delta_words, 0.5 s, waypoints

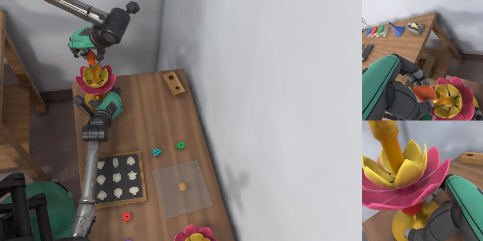R -166 909 570, -45 66 60, 73 -11 67, 56, tips 19 10 125, 24 80 125, 7 82 125, -10 41 61, -22 40 56. L -173 710 580, -2 100 0, 87 2 -49, 22, tips 15 -26 124, 24 -63 125, 6 -64 125, -10 -43 56, -22 -42 51. Base. Camera 1741, 11 87 47, 99 -13 0

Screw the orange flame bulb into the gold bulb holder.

R down 7 tipnear 1 close 15t497504500i500500500m499498500r500500500l500500500 L right 2 down 6 away 1 tipnear 1 cw 10 close 15t501489497i499506498m500505498r500500500l501501501 B500500500
